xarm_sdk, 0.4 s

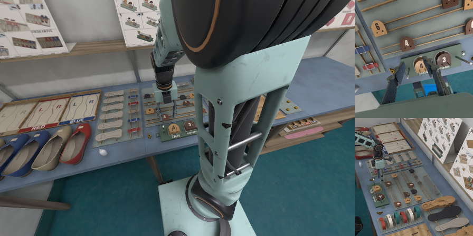R 401 66 88, -1 0 -100, 1 -100 0, 58. Base. Camera -5 116 552, 62 -16 -77, -25 -97 0
arm.set_servo_cartesian([401.1, 65.7, 88.1, 179.9, 0.4, 0.3])
arm.set_gripper_position(360)
base.move(0.0, 0.0, 0.0)

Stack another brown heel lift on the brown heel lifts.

arm.set_servo_cartesian([437.0, 77.8, 36.1, 179.9, -0.1, 0.4])
